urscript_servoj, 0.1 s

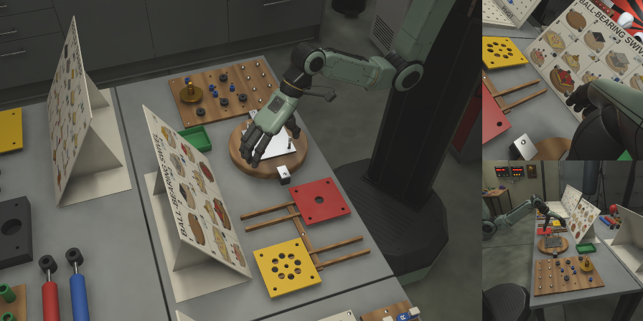R joints 26 4 115 12 -83 -15, 553 -159 97, 2 2 -100, 99 -14 1, 115, tips 20 -24 142, 27 136 143, 5 136 144, -17 137 139. Torso joints 710. Base. Camera 1275 382 1071, -49 -45 -75, -67 75 -2
servoj([0.4500, 0.0709, 2.0146, 0.2071, -1.4569, -0.2532])
rq_move(0)
set_thumb([0.020, -0.024, 0.142])
set_index([0.027, 0.136, 0.143])
set_middle([0.005, 0.136, 0.144])
set_ring([-0.017, 0.137, 0.139])
set_torso([0.710])
set_base([0.000, 0.000, 0.0000])

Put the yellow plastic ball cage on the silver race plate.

servoj([0.4024, 0.1249, 1.9448, 0.2778, -1.4642, -0.3465])
set_middle([0.005, 0.137, 0.143])
set_ring([-0.016, 0.137, 0.139])
set_base([0.000, 0.000, 0.0004])
